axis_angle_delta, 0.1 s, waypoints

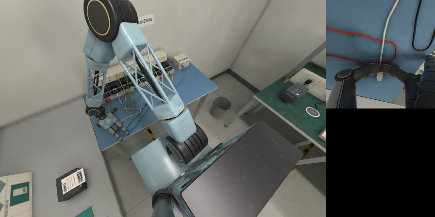R 492 269 805, -7 -2 -100, -94 -32 7, 0, tips 0 -13 158, 30 118 163, 0 9 160, -30 114 166. Base. Camera -3 164 1631, 44 -31 -85, -57 -82 0

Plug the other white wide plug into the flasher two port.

position: 0.0 0.0 1.0; rotation: 0.26 -0.11 0.96 0.7; thumb: 0.0 0.3 -0.2; index: 0.0 -0.1 0.1; middle: 0.0 -0.5 -0.3; ring: 0.0 0.5 -0.5
base: 0.0 0.0 0.0
